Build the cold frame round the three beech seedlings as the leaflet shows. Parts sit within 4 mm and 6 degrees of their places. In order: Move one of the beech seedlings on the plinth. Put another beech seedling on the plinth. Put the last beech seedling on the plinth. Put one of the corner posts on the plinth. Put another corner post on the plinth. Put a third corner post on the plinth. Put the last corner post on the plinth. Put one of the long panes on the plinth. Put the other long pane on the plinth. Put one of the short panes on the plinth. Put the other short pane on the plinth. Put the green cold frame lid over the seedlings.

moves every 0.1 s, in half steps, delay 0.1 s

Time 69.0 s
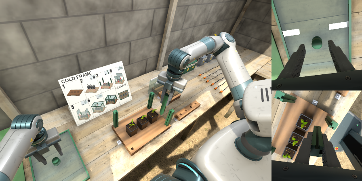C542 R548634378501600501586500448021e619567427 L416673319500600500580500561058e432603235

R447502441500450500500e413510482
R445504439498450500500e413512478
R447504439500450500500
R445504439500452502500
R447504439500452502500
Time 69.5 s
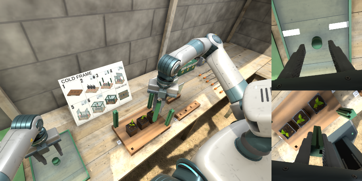C542 R536635366501600501598499483021e601568423 L416673319500600500580500561058e432604235

R447504439500450502500
R447504439500450500500
R445504439500450500500
R447504439500452500500
R447504439500452502500
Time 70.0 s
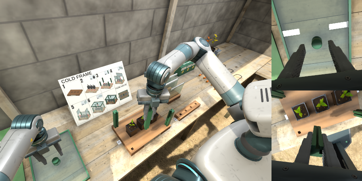C542 R524637354501600501598499519021e584571416 L416673319500600500580500561058e432604235

R447506439500450502500e428516455
R447516439500450502500e428524455
R449534440500452500500e430532457
R456566450500460500500e437550467
R468588464500470502500
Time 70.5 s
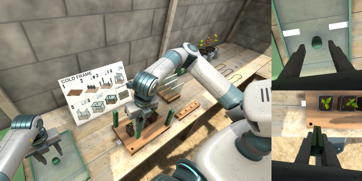C542 R512641341500600501586499552021e569576406 L416673319500600500580500561058e432603235

R483586479
R494566490498492502500
R500538496
hold
hold
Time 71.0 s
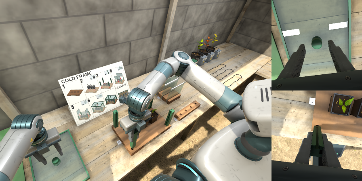C542 R509655338500600500580500560021e562586404 L416673319500600500580500561058e432603235

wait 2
R504498500
R504500500
R504506500
R506516500
R504524500
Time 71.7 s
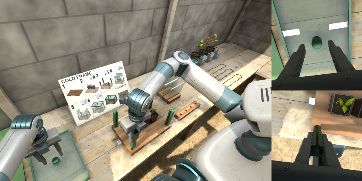C542 R509656338500600500580500560021e562586404 L416673319500600500580500561058e432603235

R504528500
R504530500
R504532500
R502522498
hold
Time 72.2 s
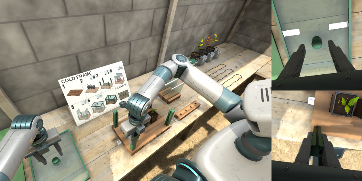C542 R509663338500600500580500560021e561590405 L416673319500600500580500561058e432603235

R502502498
hold
R504500500
hold
R504500500500500500518
hold
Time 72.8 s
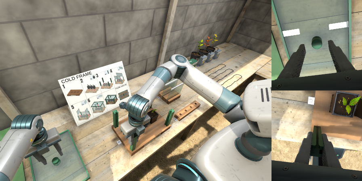C542 R509663338500600500580500560021e561591405 L416673319500600500580500561058e432603235

hold
hold
R502488498
R502468498
R502440500
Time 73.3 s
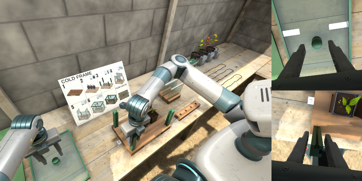C542 R509663338500600500580500560039e561591405 L416673319500600500580500561058e432603235

R504414500
R506396506500502500500
R509388514500504500500
R520402539500514500500
R533428574500524500500
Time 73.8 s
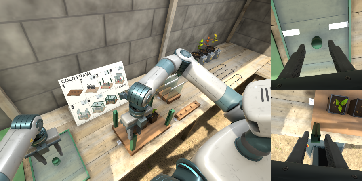C542 R509647339500600500580500560039e564581404 L416673319500600500580500561058e432603235

R545460604500534500500e583476560
R552482625500540500500
R556494629500542500500
R556498631500544500500
R554500631502544498500
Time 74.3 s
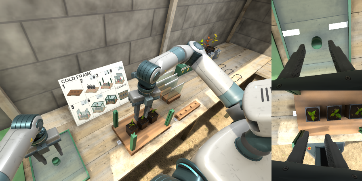C542 R518637359500600500592501540039e581576416 L416673319500600500580500561058e432603235

R554502631502544498500
R556502631502544498500
R556502631500544500500
R556502631500544500497e598514537
R556500631500544500500e595508528
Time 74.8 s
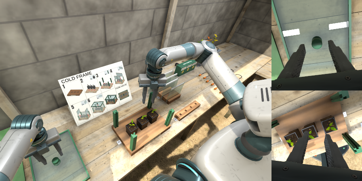C542 R528638387500600500600500509039e603579428 L416673319500600500580500561058e432603235

R556500631502544500500
R556500631502542500500
R556500631502542500500
R556502631502542500500
R554500631502544500500
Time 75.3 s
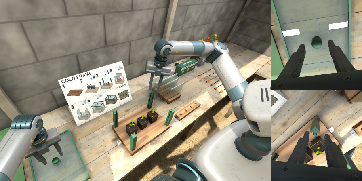C542 R540639414500600500597500477036e622582433 L416673319500600500580500561058e432604235

R554500631502544500500
R556500631502544500500
R556500631502544500500e542508504
R556502633502544500500e534504502
R556500631500544500500
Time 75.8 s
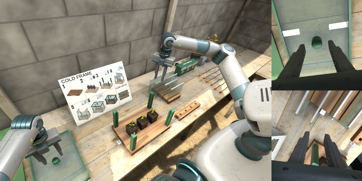C542 R551639442500600500585500448036e635585435 L416673319500600500580500561058e432604235

R554500629502542500497
R550500622502540500500
R545502604502534500500
R534500580502526500500
R524500549502516500500
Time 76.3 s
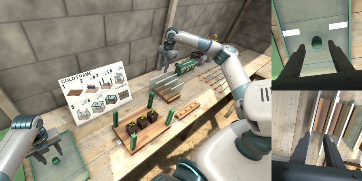C542 R561639468500600499566499425033e639586435 L416673319500600500580500561058e432604235

R513498525
hold
hold
hold
R502512498
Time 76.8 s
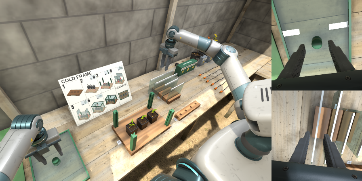C542 R564639474500600500561500420033e639587435 L416673319500600500580500561058e432604235

R500530496
R500554496500502500500
R502570498
R502578498
R502578498
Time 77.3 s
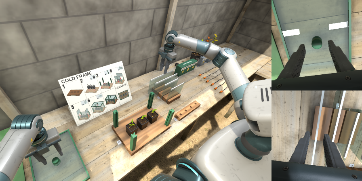C542 R563648474500600500560500420033e639590436 L416673319500600500580500561058e432604235

R502562498500500500500
R502544498
R502524498
hold
hold
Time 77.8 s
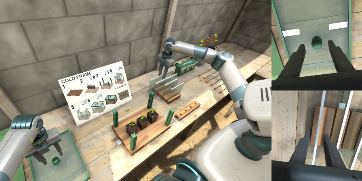C542 R563660474501600500560500420033e640597437 L416673319500600500580500561058e432604235

R504498500500500500466
hold
hold
hold
hold
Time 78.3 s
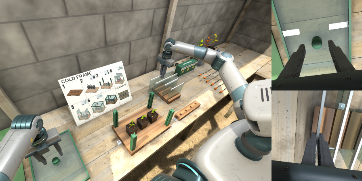C542 R563660474501600500560499420005e640597437 L416673319500600500580500561058e432604235

hold
R502478500
R502454500
R498416498
R494392492e482444489
R477382475
